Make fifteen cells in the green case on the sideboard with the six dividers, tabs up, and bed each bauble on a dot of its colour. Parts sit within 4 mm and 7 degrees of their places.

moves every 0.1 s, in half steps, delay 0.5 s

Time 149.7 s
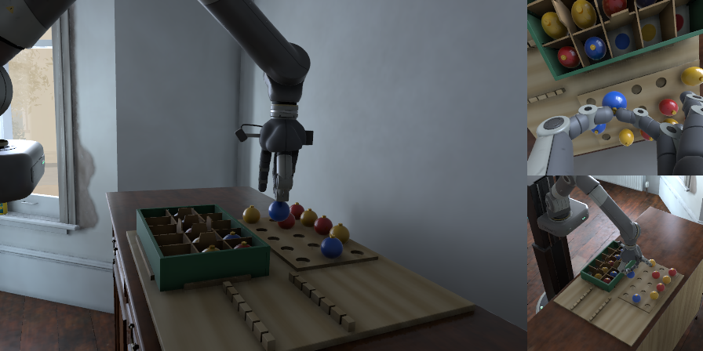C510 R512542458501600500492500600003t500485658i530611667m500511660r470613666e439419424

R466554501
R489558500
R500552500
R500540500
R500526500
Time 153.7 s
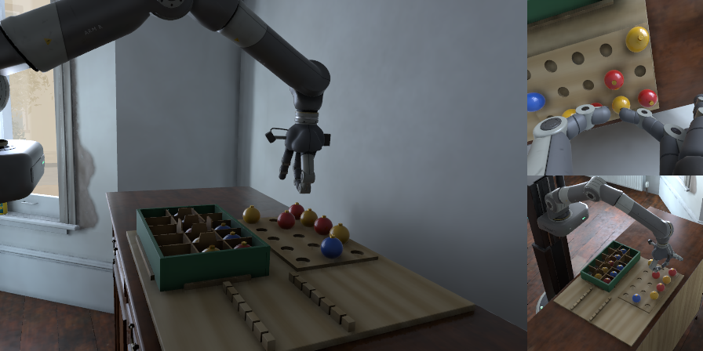C510 R531547499499600504489496599012t500481658i530624657m500517660r470625656e453441445

hold
hold
R500516500
R500532500
R500536500
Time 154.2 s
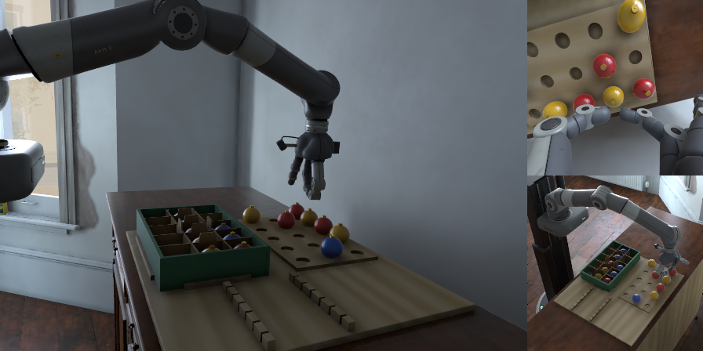C510 R537551503499600504488496599012t500481658i530624657m500517660r470625656e457454450

R500530500
R500520500
R500514500
hold
hold
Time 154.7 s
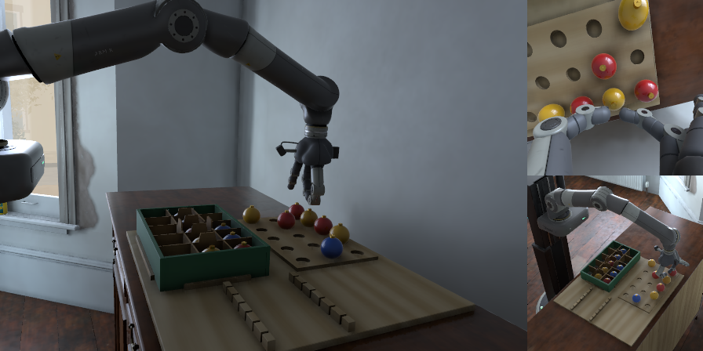C510 R537556503499600504488496599012t500481658i530625657m500517660r470625656e458455450

hold
Rt500505500m500495500
hold
Rt500505500m500495500
Rt500504500m500495500
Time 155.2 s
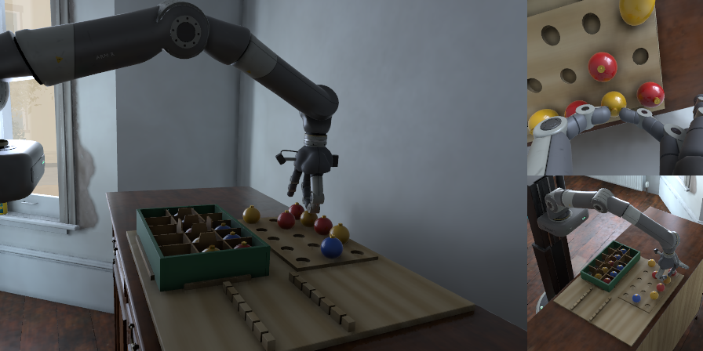C510 R537560504499600504488496599012t500481658i530625657m500517660r470625656e459458451

Rt500499500m500499500r500499501
Rt500500499i500496503m500497498r500496504
R500500500i500494505r500493506
R500492500t500503498i500494505m500496498r500493506
R500480500t500503499i500495504m500497499
R500468500i500494504r500495504
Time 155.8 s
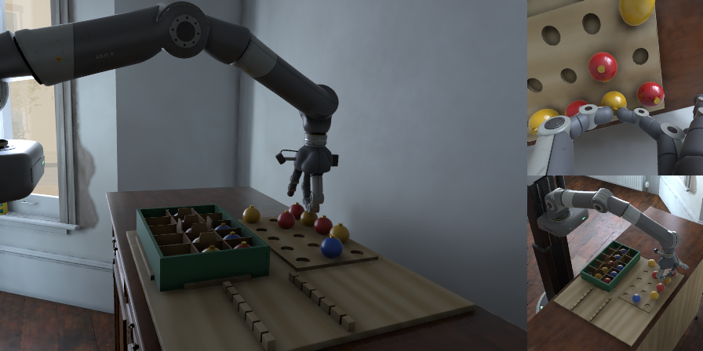C510 R537560503499600504488496599003t500485659i530625657m500512661r470625656e459457451

R500470500i500494504
Ri500495504
Rr500498501
hold
Ri500498501r500498501
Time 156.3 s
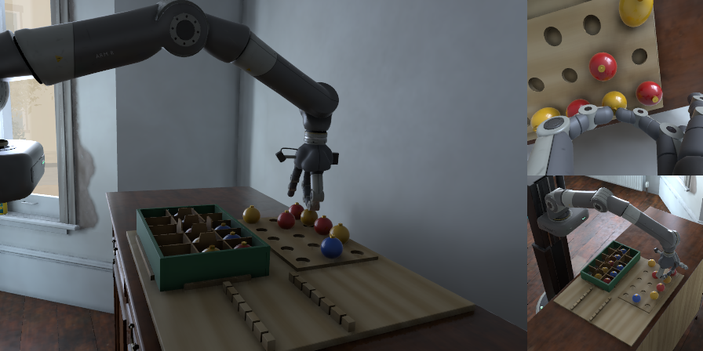C510 R537557504499600504488496599003t500485658i530617663m500511660r470618663e458455450

R499488498r500497502
R497468497
R488452492
R472442486
R451448475
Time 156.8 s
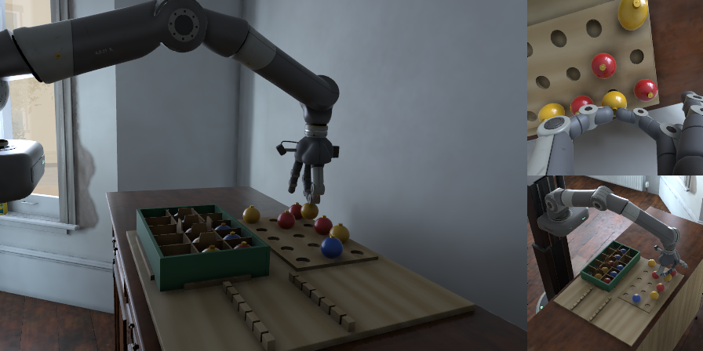C510 R537554504499600504488496599003t500485658i530612667m500511660r470613666e458455450

R431462464500500500500
R418480459
R412490455
R409498454
R408500452
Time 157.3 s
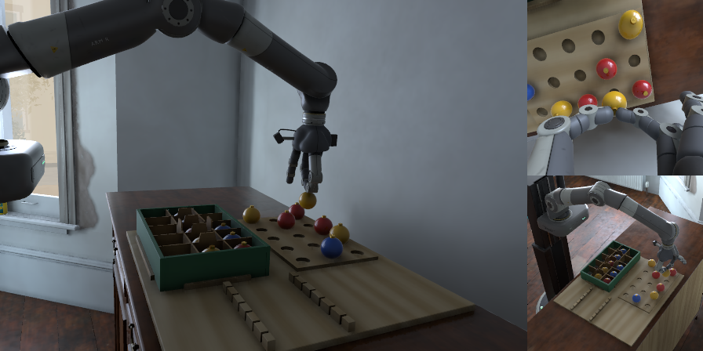C510 R534545502500600504488496599003t500485658i530610668m500511660r470611668e455446448

R408500452
R409500454
R410502456
R413504454
R422514459
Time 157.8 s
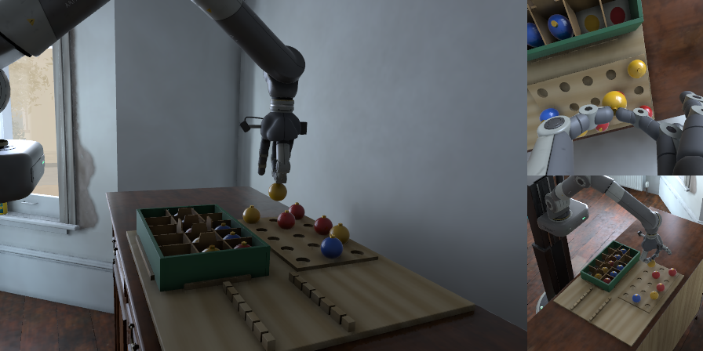C510 R511540490501600505488495599003t500485658i530610667m500511660r470611668e440423437

R439534469
R462550481
R484556492
R497550497
R500542500
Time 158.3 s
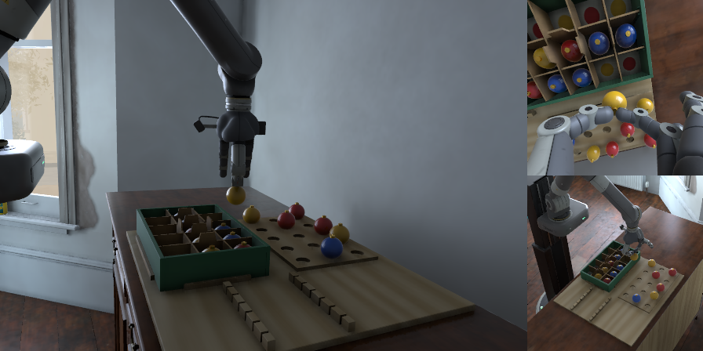C510 R486540478500600505488495599003t500485658i530610667m500511660r470611668e424409429

R500532500
R500522500
R500512500
hold
R500502500
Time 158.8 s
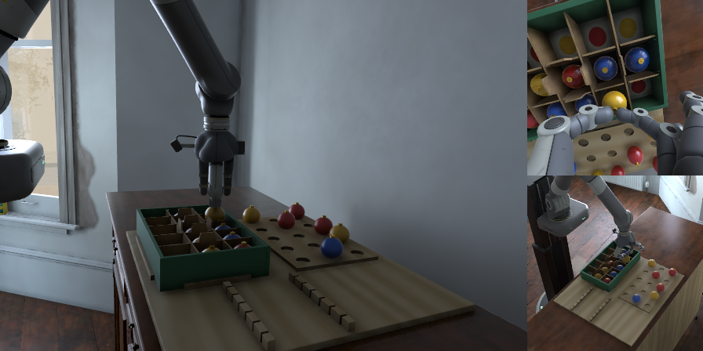C510 R477553473499600504488496599003t500485658i530610667m500511660r470611668e425409429

R500500500
hold
Rt500501499m500498499
Rt500501500m500499500
Rt500498500m500501500
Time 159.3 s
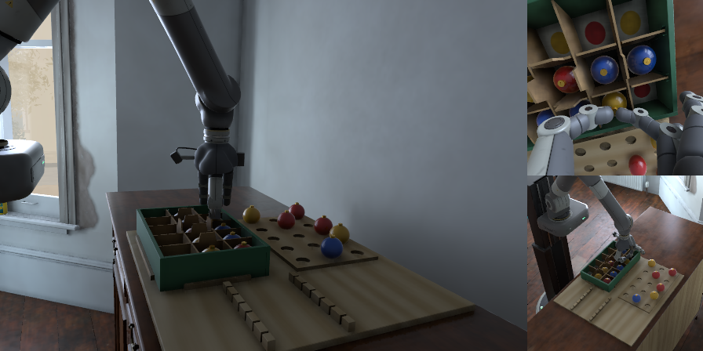C510 R477558473499600504488496599003t500485658i530610667m500511660r470611668e429412431

Rt500497500m500503500
Rt500495500m500505500
Rt500497500i500507495m500505500r500507495
Ri500510493r500510492
Ri500510493r500511492
R500498500i500508494r500508494
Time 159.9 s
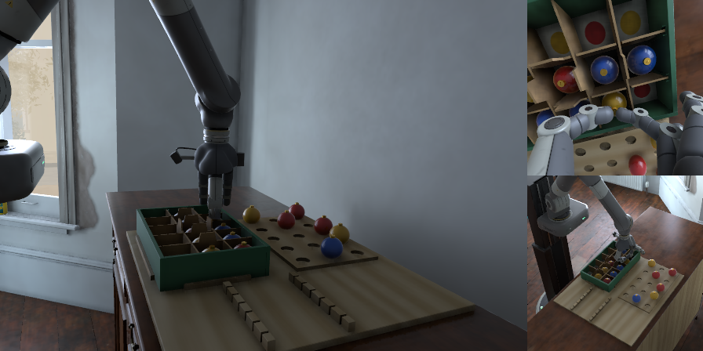C510 R477558473500600504488496599003t500485658i530610667m500511660r470611668e429412431

R500494500i500505496
R500486500r500502498
R499472498
R506460504i500501499
R520452516
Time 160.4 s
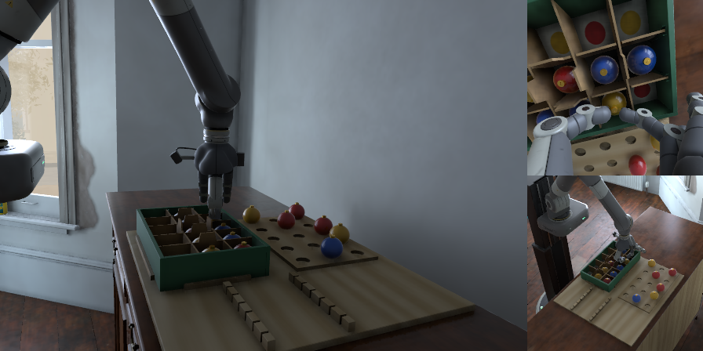C510 R477558473500600504488496599012t500481658i530620661m500517660r470622660e429412431

R538458534
R562474554
R575490566e551540524
R580498571
R579500569
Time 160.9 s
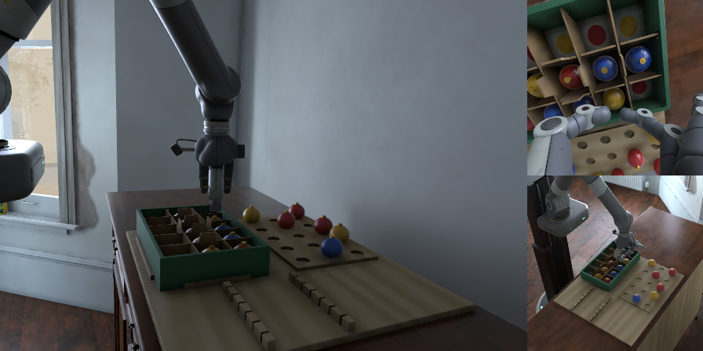C510 R477552473500600504488496599013t500481658i530624658m500517660r470624657e425409429

R579500569
R580500571
R580500571
R577502570
R575504566
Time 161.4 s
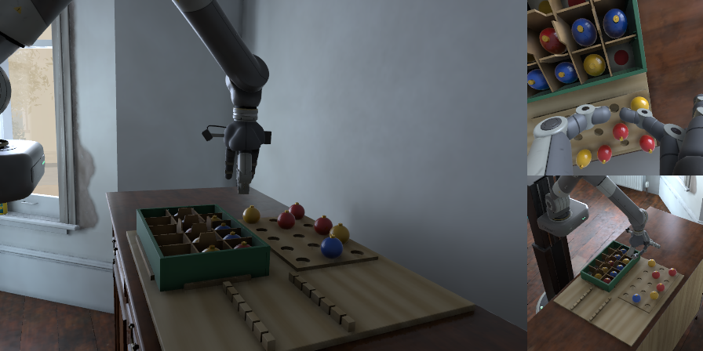C510 R494546488499600504488496599013t500481658i530624657m500517660r470625657e434417435

R568508558
R555514548
R541518535
R524522520
R510518509
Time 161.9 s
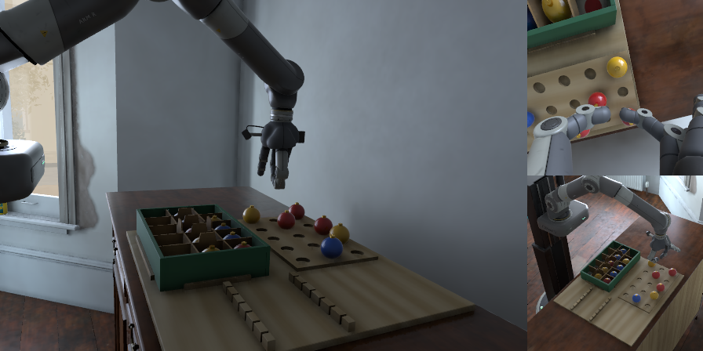C510 R518546509499600504488496599013t500481658i530624657m500517660r470625657e450440451

R503508501
hold
R500498500
hold
R501508502
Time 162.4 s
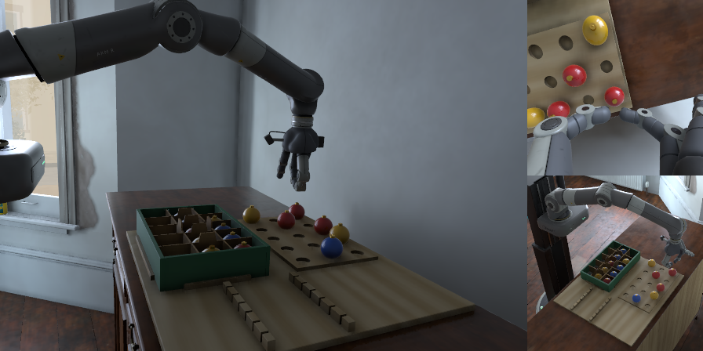C510 R529550519499600504488496599013t500481658i530624657m500517660r470625657e454455458

R501524502
R499534503
R498534501
R498526501
R500518500
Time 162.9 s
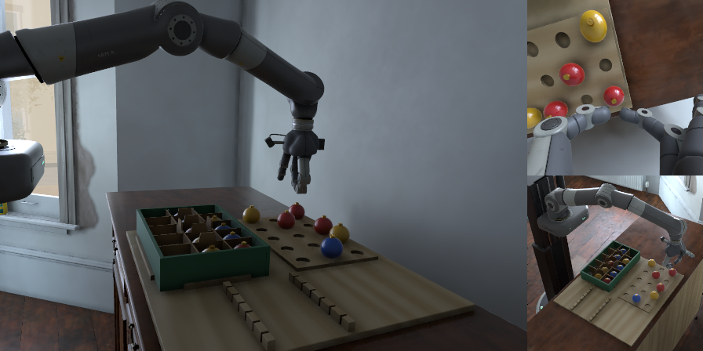C510 R530551519500600504488496599013t500481658i530624657m500517660r470625657e455456459

R500510500
hold
hold
Rt500504500m500496500
Rt500505500m500495500
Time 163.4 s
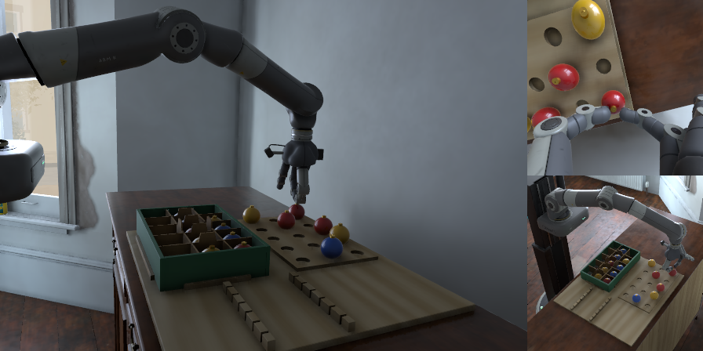C510 R530559520499600504488496599013t500481658i530624657m500517660r470625657e456459459

Rt500505500m500495500
Rt500504500m500494500
Rt500499500m500498500
R500502500t500500499i500498502m500497498r500498502
Rt500501498i500493506m500497497r500494505
R500496500t500503499m500496498r500493506
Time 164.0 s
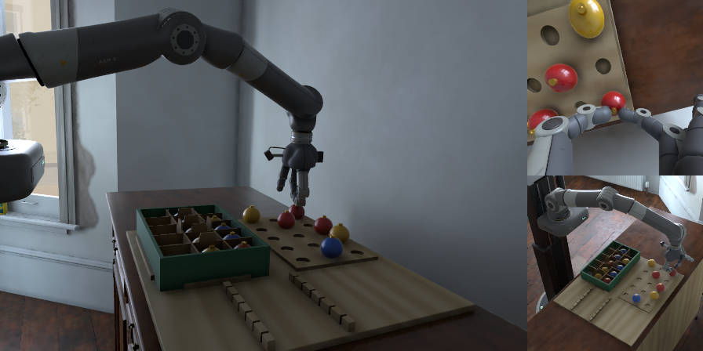C510 R530560520500600504488496599006t500484658i530624657m500513660r470625657e456460459

R500488500t500503499i500493505m500497499r500494505
R500476500i500494504r500494505
R500466500i500494504
R500474500
Ri500497502r500499500
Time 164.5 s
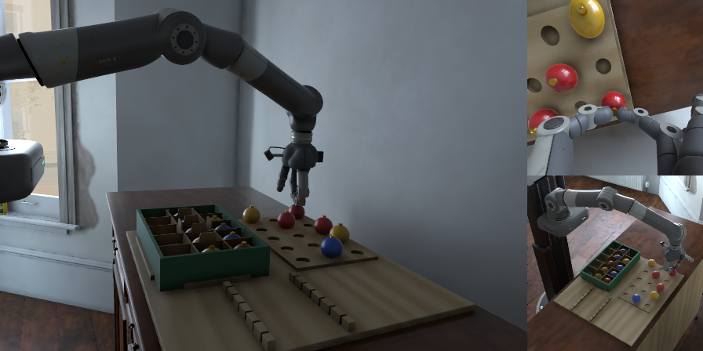C510 R530560520500600504488496599003t500484658i530621660m500511660r470621660e456459459

hold
hold
R497478499i500499501r500497502
R494458496
R479444487
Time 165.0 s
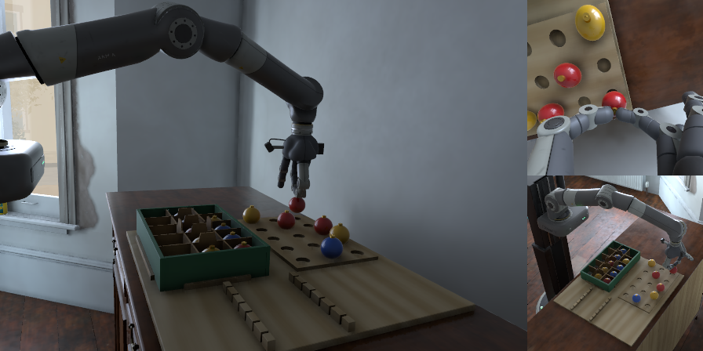C510 R530554520500600504488496599003t500485658i530612666m500511660r470614666e455457459

R463444479
R444454469
R428472459
R418486454
R413494452
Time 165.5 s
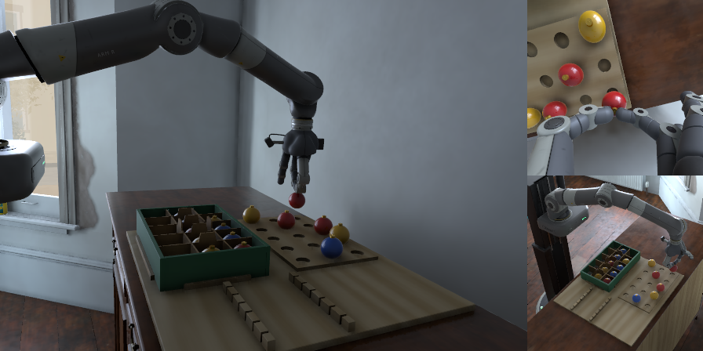C510 R529550520500600504488496599003t500485658i530611667m500511660r470612667e454454458

R408498452
R409500449
R409500449
R410500451
R413502452
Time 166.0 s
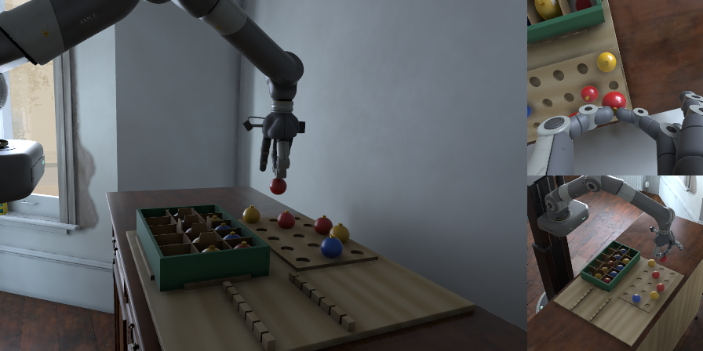C510 R513540510500600505488495599003t500485658i530610668m500511660r470611668e444431448

R415506453
R429522460
R447542472
R472554486
R491556495
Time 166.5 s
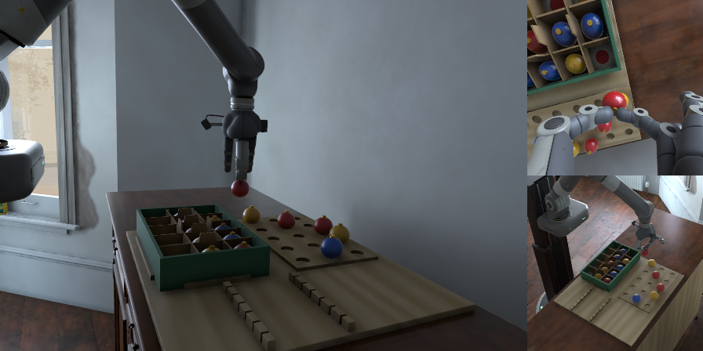C510 R487540497501600505488495599003t500485658i530610668m500511660r470611668e428413438

R497548499
R500538500
R500528500
R500518500
R500510500
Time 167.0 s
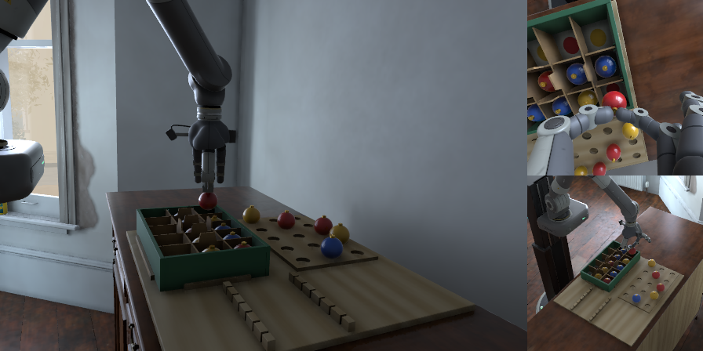C510 R470548487500600504488496599003t500485658i530610668m500511660r470611668e421408435

hold
hold
Rm500498499
Rt500501500m500499500
Rt500499500m500501500
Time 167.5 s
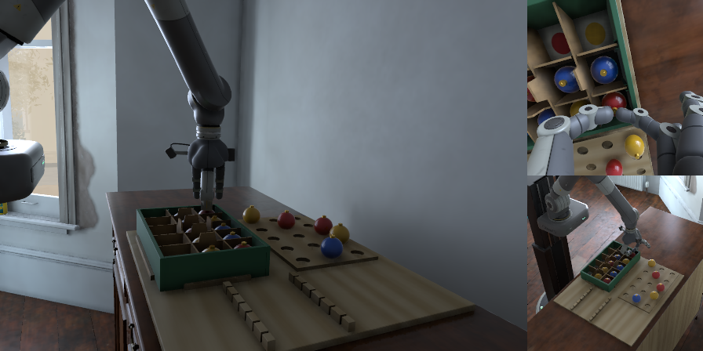C510 R470558487499600504488496599003t500485658i530610668m500511660r470611668e427413438

Rt500498500m500502500
Rt500496500m500504500
Rt500496500i500506496m500505500r500506496
Ri500510493r500510493
Ri500511492r500511492
Ri500508493r500508494
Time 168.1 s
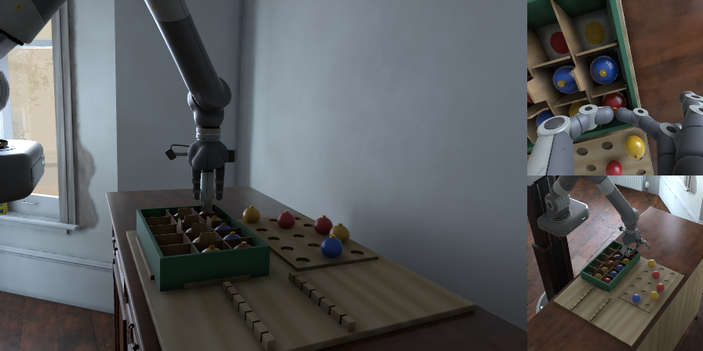C510 R470558487500600504488496599003t500485658i530610668m500512660r470611668e427413438

R500496500r500504496
R500492500i500503497r500503497
R500480500i500503497
R501468497i500503497
R512456493500496500500i500503497
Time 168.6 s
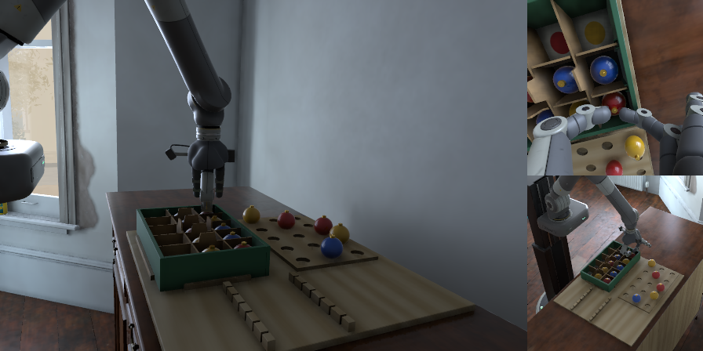C510 R470558487500600504488496599012t500481658i530619662m500517660r470620662e427413438

R530450483500492500500i500503497
R557464470500486500500i500503497
R580482458500482500500i500503497
R590496451499480503500i500503497
R594500450498478501500
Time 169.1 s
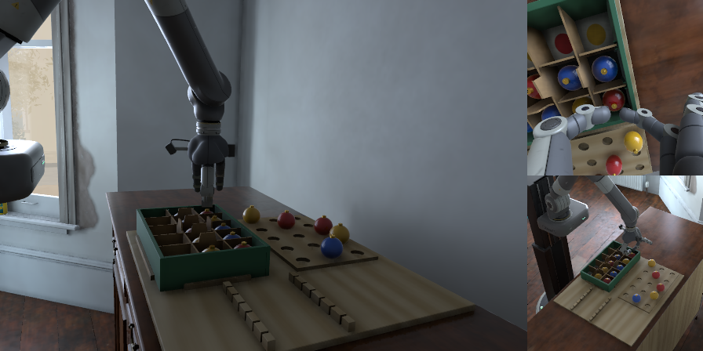C510 R470554487500600504488496599013t500481658i530619662m500517661r470624657e425411437

R595500451499478498500i500505496
R592500450499480498500
R594500450500480500500
R595500451500478500500i500505496
R594500450499478498500i500504496
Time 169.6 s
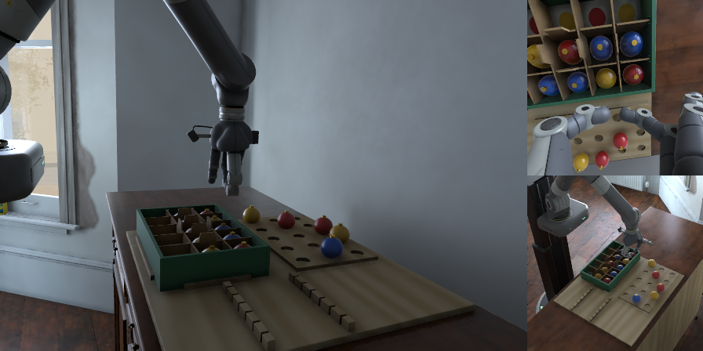C510 R487546478499600504474496596013t500481658i530616664m500517661r470624657e429412429

R592500450499480498500
R589502454499480498500i500504496
R585506455499480498500i500503497
R572512461499484498500
R557516470499488498500
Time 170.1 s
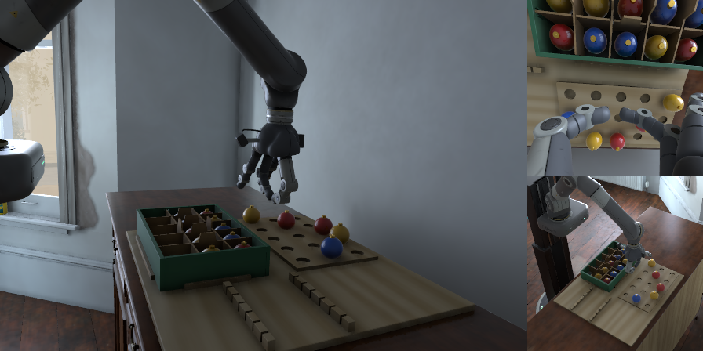C510 R513546464497600504454496588013t500481658i530621660m500517661r470624657e442422422

R537520480499490498500i500503497
R519522490501492497500
R507516497i500503497
R502504499499500498500i500503497
Ri500503497
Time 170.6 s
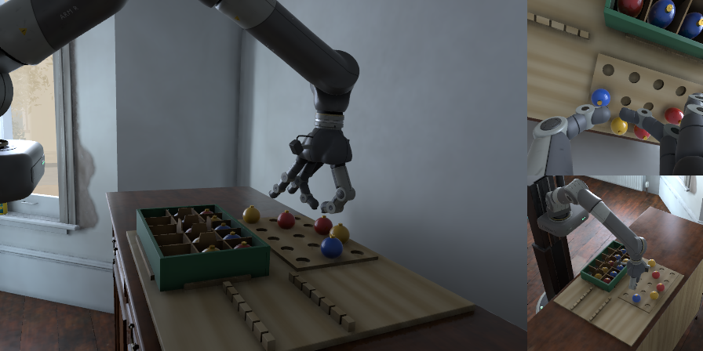C510 R537547451497600503438496578013t500481658i530620661m500517661r470624657e455437418

Ri500503497
hold
R500514500i500505496
R500530500
R500536500
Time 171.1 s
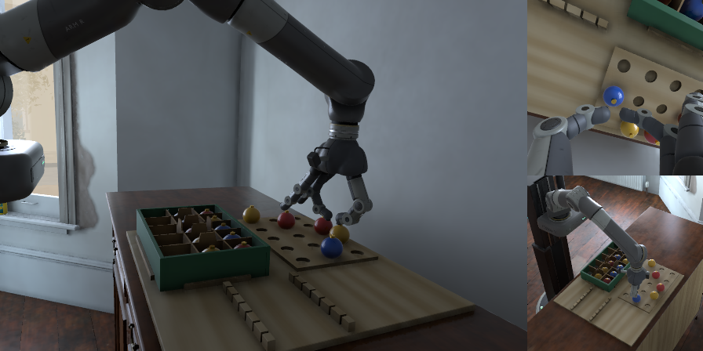C510 R543551448498600503433496574013t500481658i530618663m500517661r470624657e458443417

R500530500i500505496
R500522500i500505496
R498514501
R500508500
Ri500502498
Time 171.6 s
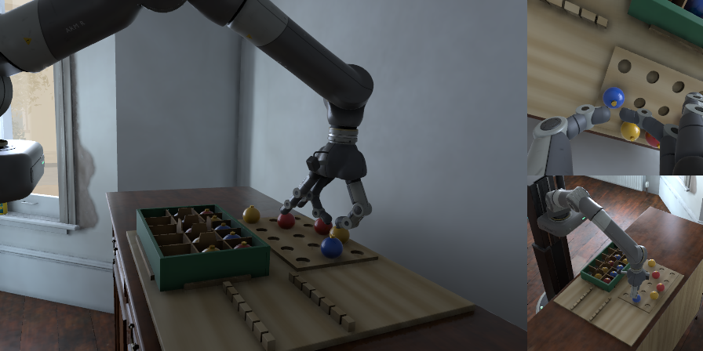C510 R543555448498600503433497574013t500481658i530618663m500517661r470624657e459444417

hold
Rt500505500i500502498m500494500
hold
Rt500505500
Rt500504500m500494500
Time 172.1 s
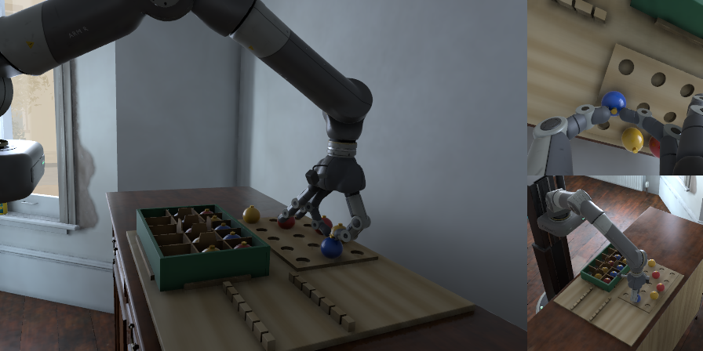C510 R543560449498600503433497574013t500481658i530623659m500517661r470624657e461447418

Rt500499499i500502498m500498498
Rt500500499i500499500m500496498r500495504
R500500500i500498502m500497497r500493506
R500494500t500503499i500498502m500496499r500492506
R500484500i500499501m500497499r500493505
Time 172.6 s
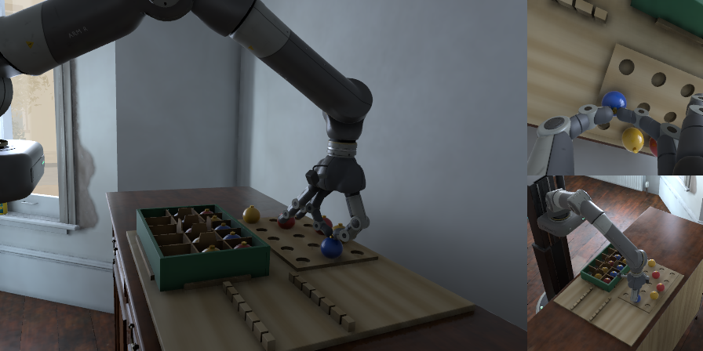C510 R543560448498600503433497574004t500485658i530622659m500512661r470624657e461447417

R500470500r500493505
R497468499
R497482499
R500496500
hold
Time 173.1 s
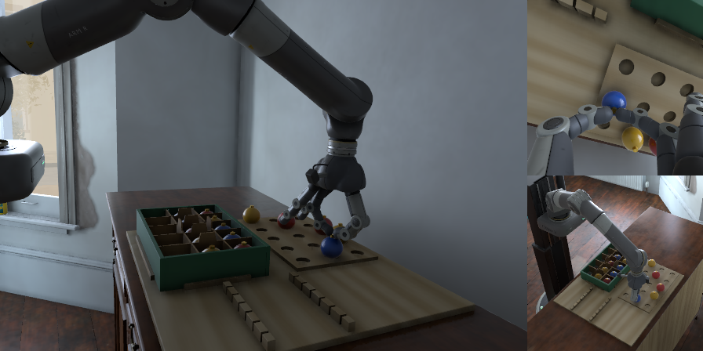C510 R543559448498600503433497574003t500484658i530618663m500511660r470617663e460447418

hold
R500478500
R497458499
R487442495
R473436487
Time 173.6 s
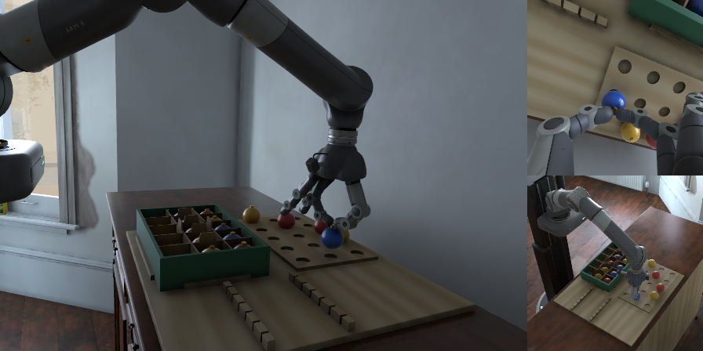C510 R543554448498600503433497574003t500484658i530618663m500511660r470611667e459444417

R449440478
R427454470
R415474462
R409490460e438440467
R408498461e439446469
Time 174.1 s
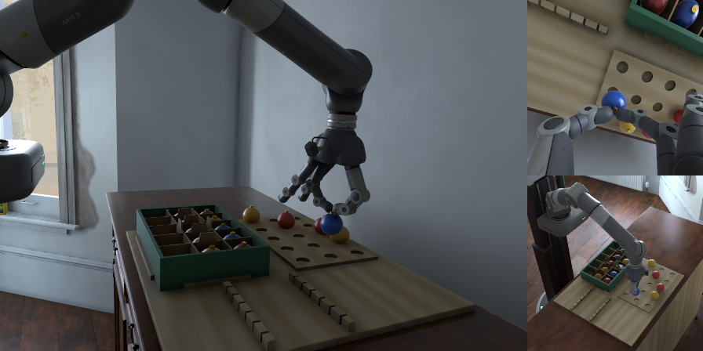C510 R541545448498600503433497574003t500484658i530618663m500511660r470611667e456439417

R408500461
R408500461
R408500461
R409500460
R409500458
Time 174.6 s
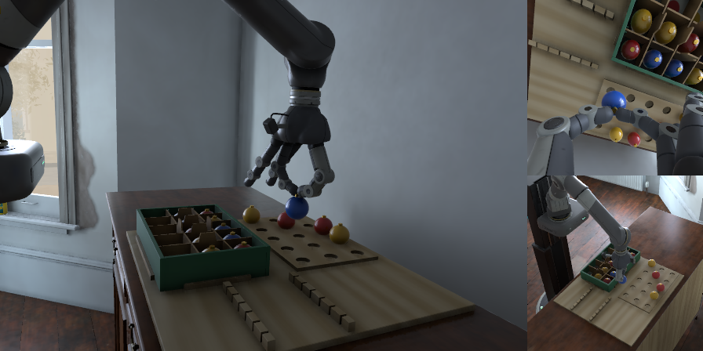C510 R519536438499600503433497574003t500484658i530618663m500511660r470611667e440420410

R407500459
R408502461
R413510463
R423522467
R447542477
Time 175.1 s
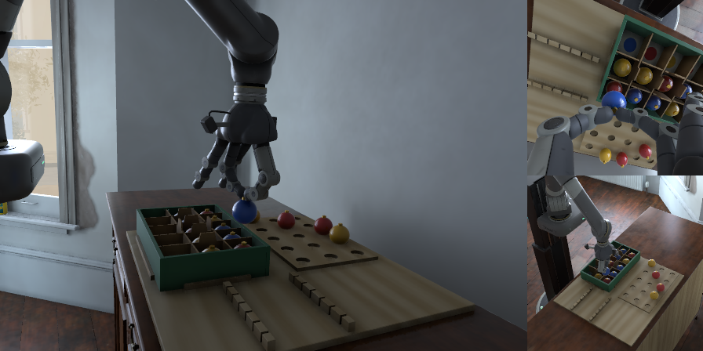C510 R491536426499600503433497574003t500484658i530618663m500511660r470611667e417405405

R470558486
R490562496
R500554500
R500544500
R498534501
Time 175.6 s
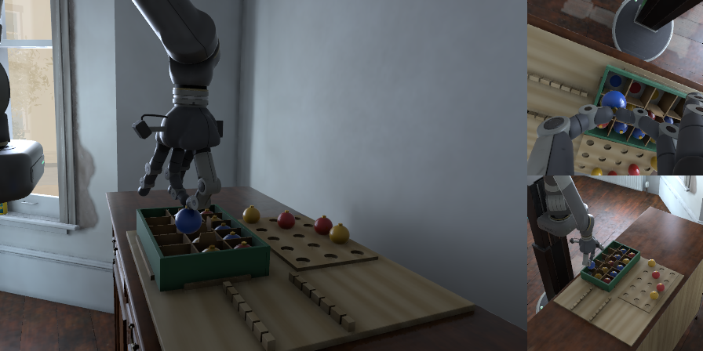C510 R470540417499600503433497574003t500484658i530618663m500511660r470611667e404399407

R500524500
R500516500
R500508500
hold
hold
